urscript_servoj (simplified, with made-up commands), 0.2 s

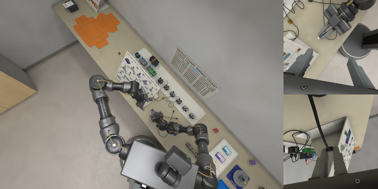R joints 55 5 -125 86 20 -44 -103, 464 113 898, 57 59 -58, -72 69 0, 12. L joints 92 47 -106 122 -55 2 69, 432 193 1096, -3 -39 -92, -100 7 0, 73. Torso joints 928. Base. Camera 103 175 2284, 32 6 -94, 36 -93 6
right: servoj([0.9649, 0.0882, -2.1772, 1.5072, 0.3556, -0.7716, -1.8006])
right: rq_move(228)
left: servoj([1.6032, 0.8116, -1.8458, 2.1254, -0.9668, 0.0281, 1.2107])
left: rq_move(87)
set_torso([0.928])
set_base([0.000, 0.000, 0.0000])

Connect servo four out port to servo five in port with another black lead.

right: servoj([0.9037, 0.0316, -2.1918, 1.3423, 0.3457, -0.6073, -1.8198])
right: rq_move(254)
left: servoj([1.6051, 0.8124, -1.8451, 2.1255, -0.9676, 0.0309, 1.2111])
set_torso([0.927])
set_base([0.000, 0.000, -0.0001])
